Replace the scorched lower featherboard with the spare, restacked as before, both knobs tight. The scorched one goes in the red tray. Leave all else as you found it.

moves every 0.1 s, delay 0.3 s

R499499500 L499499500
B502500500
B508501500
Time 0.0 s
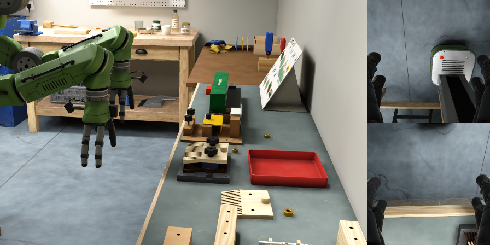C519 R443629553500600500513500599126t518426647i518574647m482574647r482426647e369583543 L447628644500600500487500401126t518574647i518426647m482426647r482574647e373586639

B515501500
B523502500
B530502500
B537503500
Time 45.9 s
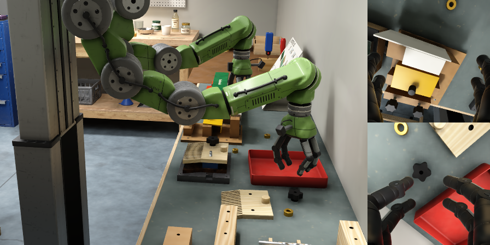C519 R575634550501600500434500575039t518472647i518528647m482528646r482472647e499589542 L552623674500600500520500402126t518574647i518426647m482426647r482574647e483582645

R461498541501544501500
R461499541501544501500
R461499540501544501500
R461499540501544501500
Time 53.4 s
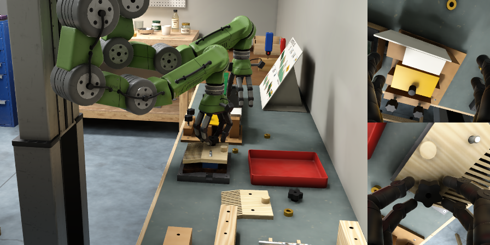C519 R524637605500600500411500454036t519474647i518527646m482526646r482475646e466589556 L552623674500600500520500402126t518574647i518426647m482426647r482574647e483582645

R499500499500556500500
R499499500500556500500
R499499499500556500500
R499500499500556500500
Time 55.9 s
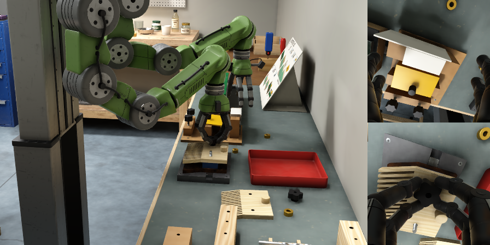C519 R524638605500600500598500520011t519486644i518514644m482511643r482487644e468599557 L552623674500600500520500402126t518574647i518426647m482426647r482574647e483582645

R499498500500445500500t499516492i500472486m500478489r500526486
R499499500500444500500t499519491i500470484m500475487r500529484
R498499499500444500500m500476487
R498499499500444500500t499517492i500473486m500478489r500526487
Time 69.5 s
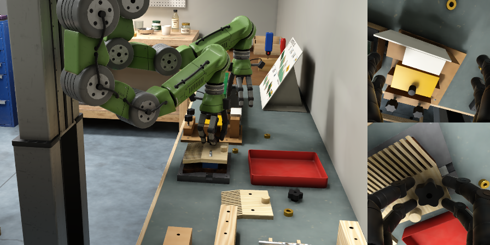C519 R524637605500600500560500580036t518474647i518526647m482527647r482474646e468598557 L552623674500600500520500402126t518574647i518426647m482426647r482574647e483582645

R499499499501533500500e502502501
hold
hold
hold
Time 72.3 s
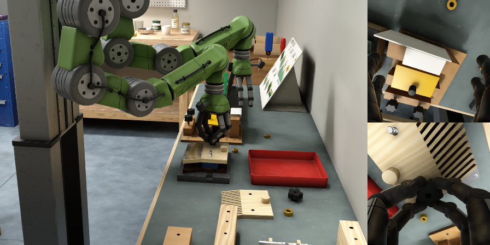C519 R524637606500600500412500547007t520489644i518513644m482511644r482490643e466589556 L552623674500600500520500402126t518574647i518426647m482426647r482574647e483582645

R500498498500444500500
R500498498500444499500t498512494i500479490m500481491r500518491
R500498498500444499500r500517492
R500498499500448500500t498511494m500482491
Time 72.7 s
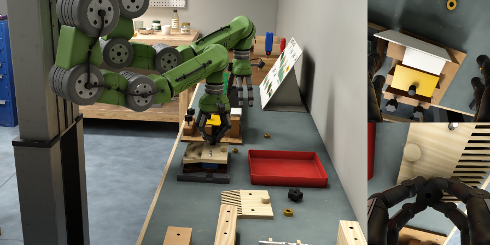C519 R523637606499600500406499465007t520489644i518513644m482511644r482490643e466586555 L552623674500600500520500402126t518574647i518426647m482426647r482574647e483582645

R500498499500467500500i500480491
R500498499500487499500
hold
hold
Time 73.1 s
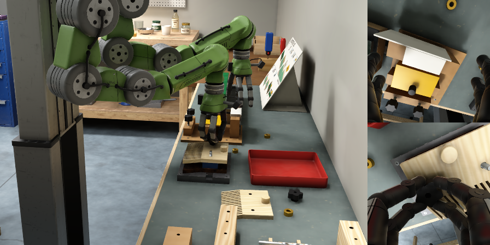C519 R523637605499600500460499408008t520489644i518513644m482511644r482490643e466582555 L552623674500600500520500402126t518574647i518426647m482426647r482574647e483582645

R500498499500501500500t499511494i500480490
Rt499505497i500487494m500490495r500509495
Rt499493501i500503500m500505500r500494501
R500498499500502499500t499485502i500514502m500515502r500484503
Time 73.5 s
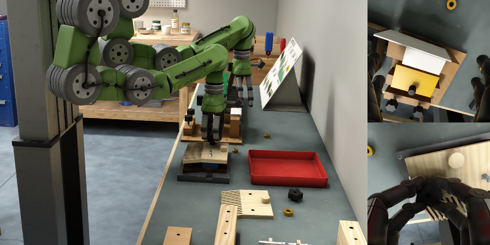C519 R523637605500600500471500404008t520489644i518513644m482511644r482490643e465582555 L552623674500600500520500402126t518574647i518426647m482426647r482574647e483582645

Rt499484503i500516503m500517503r500482504
R500499500500502500500t499485502i500514502m500514502r500482503
R499500500500506500500t499494501i500506501m500506501
R499500499500514500500t499499500i500501500r500498500
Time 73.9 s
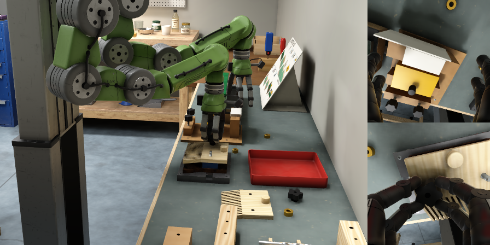C519 R524637605500600500470500405024t519479645i518519645m482519645r482482645e466581555 L552623674500600500520500402126t518574647i518426647m482426647r482574647e483582645

R498500499500532500500t500502500r500502500
R498499499500548500500
R499499499500554500500
R499499499500555500500
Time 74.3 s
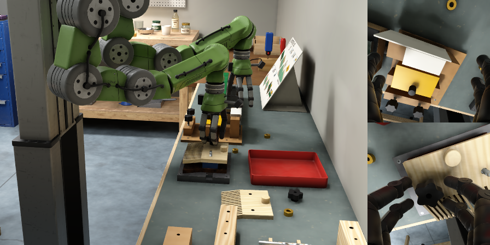C519 R524637605500600499455499411042t518470647i518528647m482528646r482469647e466582555 L552623674500600500520500402126t518574647i518426647m482426647r482574647e483582645

R499500499500556500500
R499500499500556500500
R499500499500556500500
R499500499500556500500
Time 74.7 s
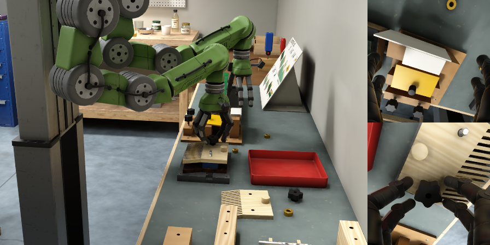C519 R524637605500600500408499461040t519472647i518528647m482528647r482472647e466586555 L552623674500600500520500402126t518574647i518426647m482426647r482574647e483582645

R499499499500556500500e501507501
R499499499500556500500
R499499499500556500500
R499499500500556500500
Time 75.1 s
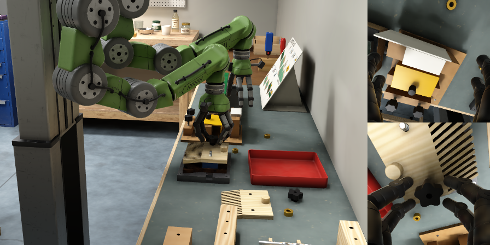C519 R524637605500600500414500552040t519472647i518528647m482528647r482472647e467590556 L552623674500600500520500402126t518574647i518426647m482426647r482574647e483582645

R499500499500556500500
R499500499500556500500
R498499499500555500500
R498499500500555500500
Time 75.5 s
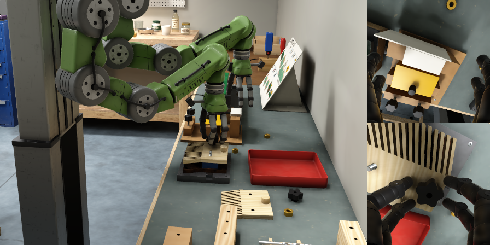C519 R524637605500600500481500598040t519472647i518528647m482528647r482472647e467594556 L552623674500600500520500402126t518574647i518426647m482426647r482574647e483582645

R499500500500556500500e501502501 Le501501500
R499499499500556500500e501499500
R499499499500556500500e501501500
R499500499501556500500
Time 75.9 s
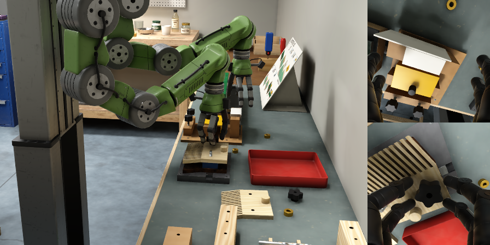C519 R524637605500600500560500580040t519472647i518528647m482528647r482472647e468598557 L552623674500600500520500402126t518574647i518426647m482426647r482574647e483582645

R499499499500556500500
R499499498500552500500
R497499494500532499500
R495499490500512499500
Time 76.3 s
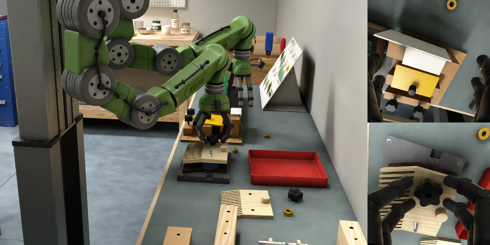C519 R524637605500600500600500509040t519472647i518528647m482528647r482472647e468599557 L552623674500600500520500402126t518574647i518426647m482426647r482574647e483583645

R496499492500502500500
hold
R499500499
hold
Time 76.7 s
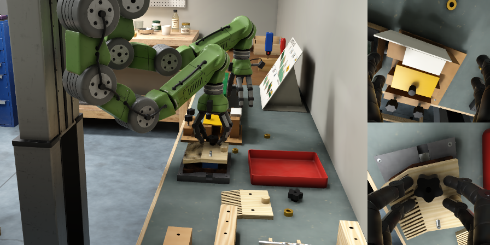C519 R523637603501600500595499469040t519472647i518528647m482528647r482472647e468601556 L552623674500600500520500402126t518574647i518426647m482426647r482574647e483583645

Rt500503500i500497500m500497500r500504500
R499499499500499500500t500509500i500491500m500492500r500509500
R499499499t500503499i500496499m500496499r500505499
Rt500512496i500482494m500482495r500518494
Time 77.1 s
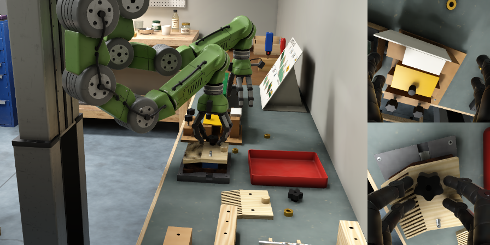C519 R523637603500600500595500469040t519472647i518528647m482528647r482472647e467601556 L552623674500600500520500402126t518574647i518426647m482426647r482574647e483583645

Rt500501500i500496500m500497500r500504500
R499500499500499500500t500498501i500501501m500498501r500502501
R499499499500496500500t500504499i500492498m500497500r500503500
R500500499500485500500t500517494i500476490m500479491r500520491
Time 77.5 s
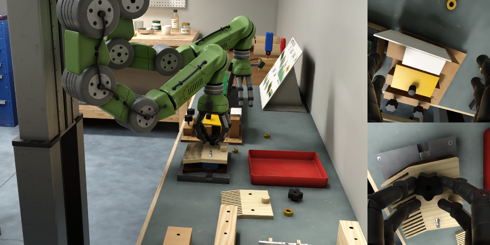C519 R523637603500600500595500470026t519479645i518521646m482517644r482484644e467601556 L552623674500600500520500402126t518574647i518426647m482426647r482574647e483583645

R501500499500470500500t500527488i500463480m500466481r500533480
R503499499500457500500t500526487i500462479r500529482
R504499500500448500500t500525489i500463481m500479488r500522488
R504499501501445499500t499523491i500466484m500482491r500518491
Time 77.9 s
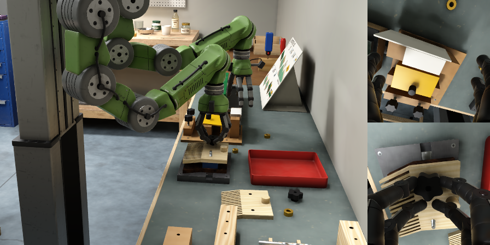C519 R523637603500600500599500486024t519480646i518520646m482507642r482494642e468601556 L552623674500600500520500402126t518574647i518426647m482426647r482574647e483583645

R503499501501444500500t499521491i500468485m500483492r500516492
R503499502500444500500t499520492i500470487m500485493r500515493
R503499504500444499500t500517493i500473488m500488494r500512494
R501499504500444499500t500515494i500476490m500490495r500510495
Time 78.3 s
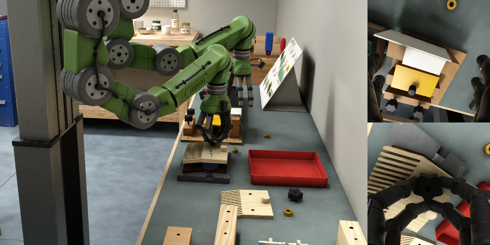C519 R525637603500600500581500559023t519481646i518520646m482506641r482495641e468598556 L552623674500600500520500402126t518574647i518426647m482426647r482574647e483583645

R500499504500444500500t500514495i500478492m500492497r500508497
R499499504500444500500t500513495i500479492m500494497r500506497
R498499504500444500500t500512496i500481493m500494498
R497499504500444500500t500511496i500482493m500495498r500505498
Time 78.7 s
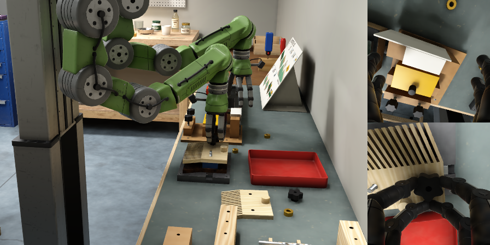C519 R526637605500600500511500599023t519480646i518520646m482506642r482495642e469594557 L552623674500600500520500402126t518574647i518426647m482426647r482574647e483583645

R496499504501444500500i500483494m500496498r500504498
R495499503501444500500t500510497m500497499r500503499
R494499502500444500500i500484495
R494499501500444499500m500498499r500502499
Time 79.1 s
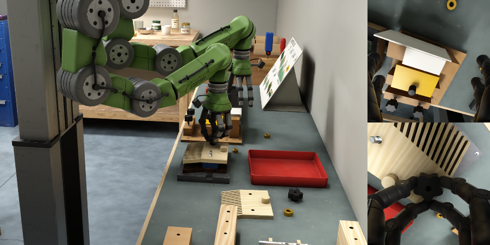C519 R526637607499600500433500575024t519480646i518520646m482507643r482494642e469591558 L552623674500600500520500402126t518574647i518426647m482426647r482574647e483583645

R494499500500444500500t499510497i500485495
R494499498500444500500t499509497i500486495m500499499r500501499
R494500497500444500500i500487496
R494500497501444500500t500508497m500501500r500499500
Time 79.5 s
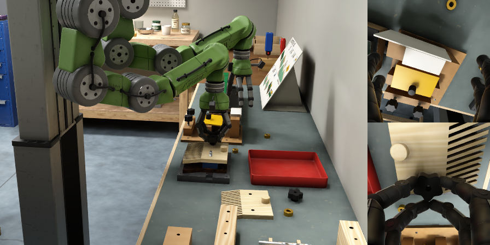C519 R524636608500600500400500500024t519480646i518520647m482507643r482494643e467587557 L552623674500600500520500402126t518574647i518426647m482426647r482574647e483583645

R495499496500444500500m500499500r500501500
R496499495500444500500
R497500495500444500500t500510497i500484495m500497499r500503499
R498499494500444500500e497498496
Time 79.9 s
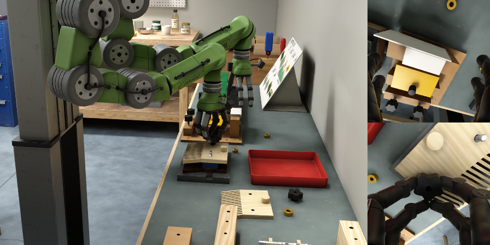C519 R522636607500600500433500426025t519480646i518520647m482508643r482493643e465584556 L552623674500600500520500402126t518574647i518426647m482426647r482574647e483583645

R498499494500444500500t500509497i500485495e498502497
R500500494500444500500i500486495m500499499r500501499e499502497
R501499494500448500500t499508498i500487496m500499500e500502498
R500492496500467500500m500500501r500499500e501499499
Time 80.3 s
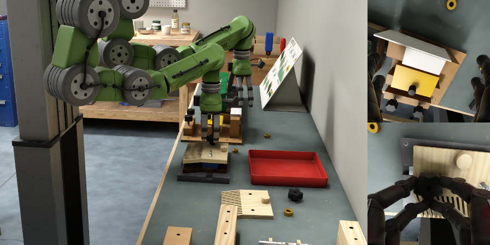C519 R521636605500600499510499400024t519480647i518520647m482507643r482494643e464582554 L552623674500600500520500402126t518574647i518426647m482426647r482574647e483583645

R500486496500489500500t500508497m500499500r500501500e502497500
R504484488500506500500i500488496m500500499r500500501e503498498
R509487477500515500500t500508497i500489496m500501499r500499500e503500494
R516491465500521500500t500507498i500490497m500501501e503501490
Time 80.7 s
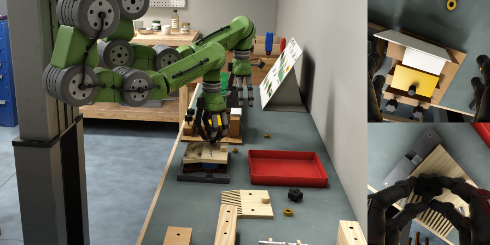C519 R522634604500600500564500423025t518479647i518520647m482508644r482493643e464582553 L552623674500600500520500402126t518574647i518426647m482426647r482574647e483583645

R521495455500525500500t500509497i500487496m500499500r500501499e504502487 Le500495500
R522498450500527500500t500510497i500485495m500496499r500504499
R522499450499527500500t500511496i500484494r500504499
R522500451499527500500i500485495
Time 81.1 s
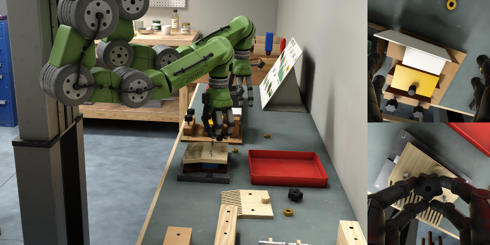C519 R527630592500600500544500410025t518479647i518520647m482509643r482492643e464582550 L552623674500600500520500402126t518574647i518426647m482426647r482574647e483583645

R522500451499528500500t500510497i500486495m500498499r500502499
R523500450499528500500t500509497i500487495m500499499r500501499
R523500450499527500500i500487496
R522499450499527499500t500508497i500488496m500500499r500499500
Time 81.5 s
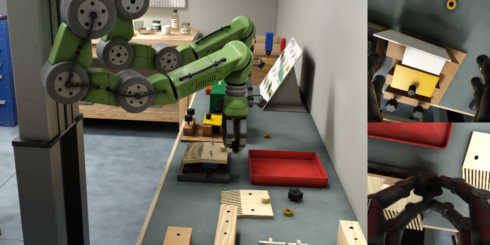C519 R537629571500600500505500400024t518480646i518520647m482507643r482494643e466583545 L552623674500600500520500402126t518574647i518426647m482426647r482574647e483582645

R522499451499527499500t500509497i500487496m500499500r500501500
R522500451500527499500i500486495m500498499r500502499
R522500451500527499500t500511496i500484494m500496498r500504498
R523499450499528500500
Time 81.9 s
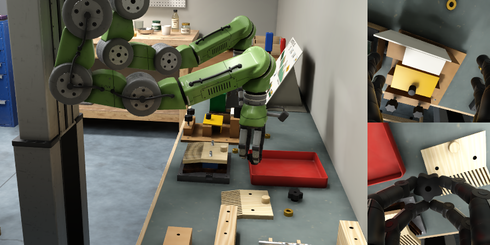C519 R548630550499600500464500407024t518479647i518520647m482508643r482493643e472584540 L552623674500600500520500402126t518574647i518426647m482426647r482574647e483582645

R523500451499527500500m500497499r500503499
R521503453499526499500m500496499r500504499
R519507457499525499500t500512496i500483494
R516513464499523499500
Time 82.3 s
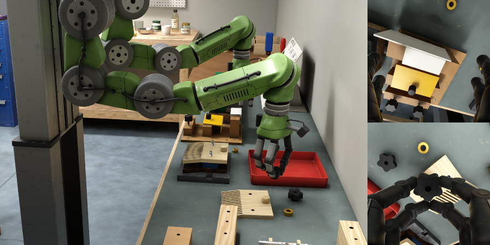C519 R558630529499600501430499429024t518479646i518520646m482507642r482494642e482583534 L552623674500600500520500402126t518574647i518426647m482426647r482574647e483582645

R513520471499520499500t500511496i500484494
R508525482499517499500i500485495m500497499r500502499
R504526492499514499500t500510497i500486495m500498499
R501526498500508499500r500501499
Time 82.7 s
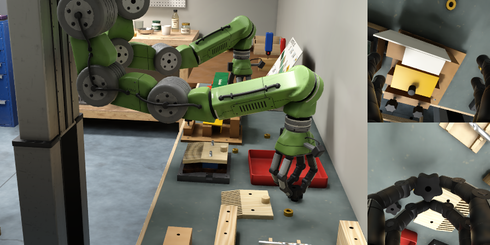C519 R566635511499600500409499458024t518480646i518520646m482507643r482494643e491583526 L552623673500600500520500402126t518574647i518426647m482426647r482574647e483582645

R499524500t500509497m500499499
R499521501i500487496r500501500
R499518501m500499500
R499513500i500486495m500498499
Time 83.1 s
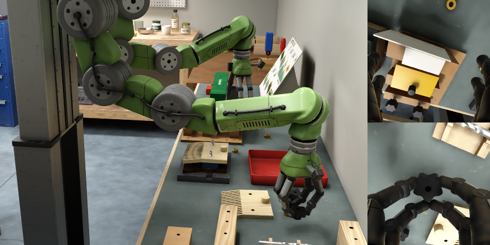C519 R568646507499600501403499474024t518479647i518520646m482507643r482494643e494587524 L552623673500600500520500402126t518574647i518426647m482426647r482574647e483582645

R498509500
hold
hold
R499500500
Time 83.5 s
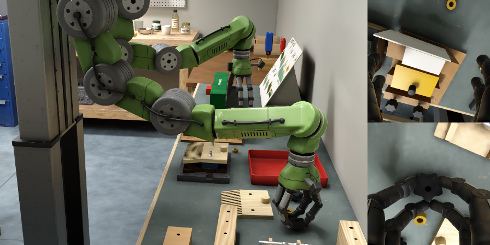C519 R568653507499600500403499474024t518479647i518520647m482508643r482493643e493590524 L552623673500600500520500402126t518574647i518426647m482426647r482574647e483582645

hold
Rt500507498i500490497m500499500
Rt500502499i500496499r500501500
Rt500499500i500501500m500501500r500499500
Rt500499500i500501500m500501500r500498500
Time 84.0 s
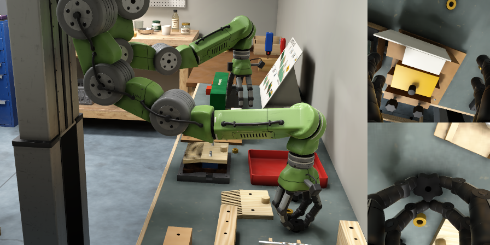C519 R568654508499600500403499474024t518479647i518520646m482507643r482493643e493590524 L552623674500600500520500402126t518574647i518426647m482426647r482574647e483582645

Rt500498500i500502500m500502500r500498500
Rt500498500i500502500m500503500r500497500
Rt500494500i500505500m500509501r500491501
Rt500493500i500507500m500516503r500483503
Rt500496500m500516503r500484503
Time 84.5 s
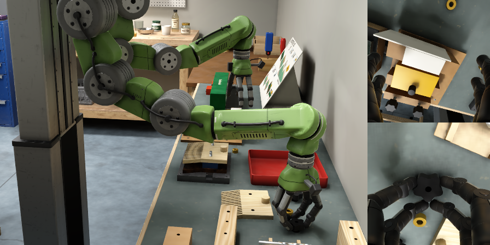C519 R568654508499600500403499474029t518477647i518522647m482509643r482492643e493590524 L552623673500600500520500402126t518574647i518426647m482426647r482574647e483582645

Ri500503500m500512502r500488502
Rr500493501
Rm500503501
Rm500502501
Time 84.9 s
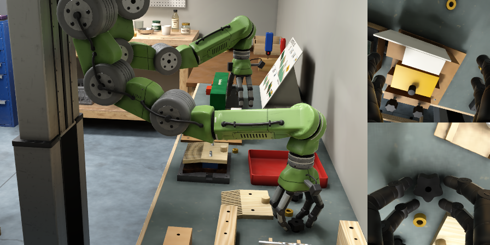C519 R568654508499600500403499474041t518471647i518529647m482524646r482476646e493590524 L552623673500600500520500402126t518574647i518426647m482426647r482574647e483582645

hold
hold
R499491500t500495500i500505500m500505500r500494500
R499483500t500489500i500511500m500511500r500489500
R498478500t500484500i500516500m500516500r500484500
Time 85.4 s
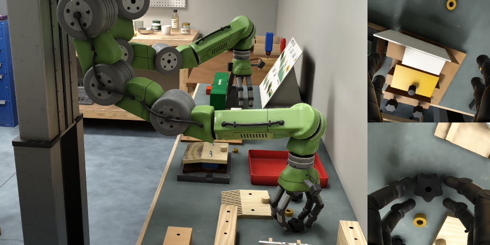C519 R568654508499600500403499474041t518471647i518529647m482529647r482472647e493590524 L552623673500600500520500402126t518574647i518426647m482426647r482574647e483582645

R498476500t500483500i500518500m500518500r500482500
R498475502500503500500t500482500i500519500m500519500r500481500
R496477506500506500500t500482500i500519500m500519500r500481500
R490482518500513500500t500483500i500519500m500519500r500481500
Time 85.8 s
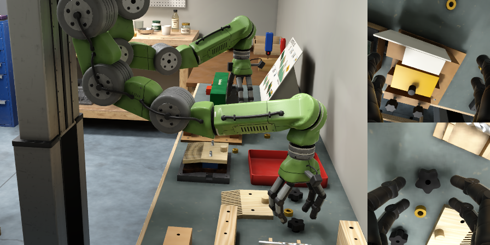C519 R568647508500600500403500474066t518458647i518541647m482540647r482460647e493589524 L552623673500600500520500402126t518574647i518426647m482426647r482574647e483582645

R483487530500521500500t500482499i500518499m500518499r500482499
R478491540500526501500t500490500i500513499m500513499r500487499
R475494545500529501500t500494500
R474496547500530501500t500497500
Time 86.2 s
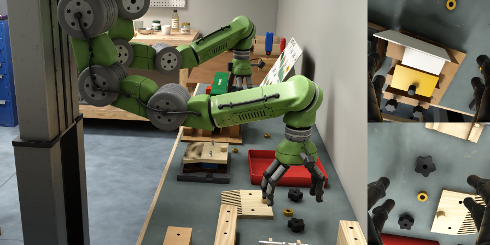C519 R565638513500600500401500488112t518436647i518564647m482564647r482436647e491587526 L552623673500600500520500402126t518574647i518426647m482426647r482574647e483582645

R475497547501530501500t500498500
R475497547501530501500
R474498547501530501500e483506514
R475498547501530501500e482499513 Le501501500
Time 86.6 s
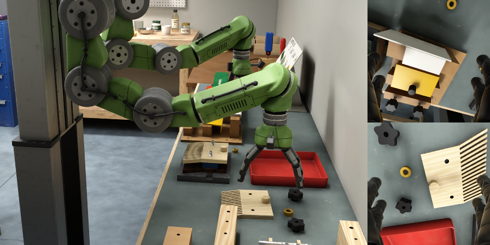C519 R556636529501600499403501525126t518427647i518574646m482574646r482426646e481592533 L551623674500600500520500402126t518574647i518426647m482426647r482574647e483582645

R475497547501530501500
R474497547501530501500
R474498547501530501500
R474497547501530501500
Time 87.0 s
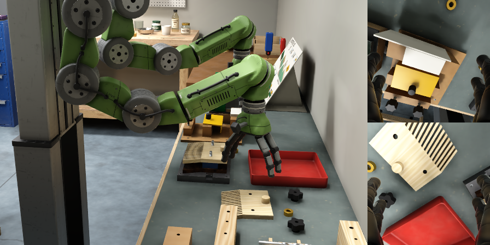C519 R545634552500600500427500569126t518426647i518574646m482574646r482426646e472594539 L552623674500600500520500402126t518574647i518426647m482426647r482574647e483582645

R475497546501529500500
R476497544500528500500
R477497541501527501500
R480497535501523501500
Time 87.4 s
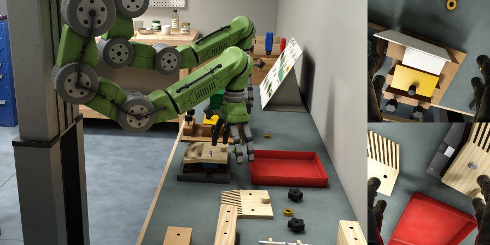C519 R534633572500600500465500594126t518426647i518574646m482574646r482426646e467596544 L552623674500600500520500402126t518574647i518426647m482426647r482574647e483582645

R484498528501518501500
R488498520501513500500
R491499513501508500500
R495499506501504500500
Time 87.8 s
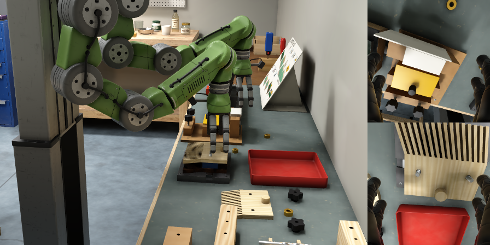C519 R525632589500600499501501600126t518426647i518574646m482574646r482426646e465597549 L552623674500600500520500402126t518574647i518426647m482426647r482574647e483582645

hold
hold
hold
Rt500499499i500502500m500502500r500498500
